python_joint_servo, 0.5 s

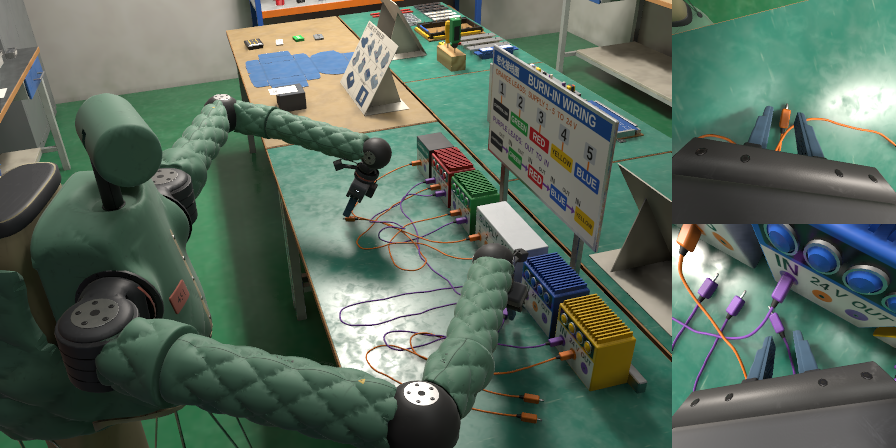R joints 88 24 -95 93 80 -60 17, 843 103 35, 24 35 -91, 82 -57 0, 27. L joints 89 88 -96 118 92 -108 -167, 497 599 44, -41 12 -91, 29 96 0, 31. Torso joints 555. Camera 518 -1076 1024, -3 85 -52, 100 -1 -7
right.servo_j([1.535, 0.415, -1.661, 1.631, 1.404, -1.043, 0.302])
right.gripper.move(0.027)
left.servo_j([1.550, 1.539, -1.681, 2.052, 1.602, -1.878, -2.914])
left.gripper.move(0.031)
torso.move(0.555)

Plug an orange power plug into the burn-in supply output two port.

right.servo_j([1.501, 0.395, -1.648, 1.580, 1.460, -1.029, 0.108])
left.servo_j([1.524, 1.535, -1.693, 2.055, 1.573, -1.845, -2.922])
torso.move(0.557)
